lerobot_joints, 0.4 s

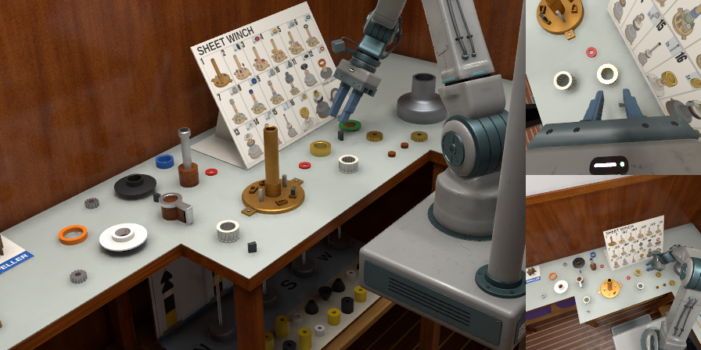R joints 26 27 -9 113 42 57 46, 483 -144 77, 18 49 -86, 94 -34 0, 33. Torso joints 492. Base. Camera -462 1132 806, 60 -64 -49, -74 -67 -4
{"j1.pos": 25.8, "j2.pos": 27.2, "j3.pos": -9.2, "j4.pos": 113.3, "j5.pos": 42.3, "j6.pos": 56.7, "j7.pos": 46.4, "grip.pos": 30, "t1.pos": 491.6, "forward.pos": 0.0, "left.pos": 0.0, "turn_left.pos": 0.0}

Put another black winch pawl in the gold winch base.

{"j1.pos": 27.2, "j2.pos": 30.4, "j3.pos": -10.0, "j4.pos": 111.9, "j5.pos": 44.6, "j6.pos": 53.8, "j7.pos": 47.0, "grip.pos": 30, "t1.pos": 491.6, "forward.pos": 0.0, "left.pos": 0.0, "turn_left.pos": 0.0}
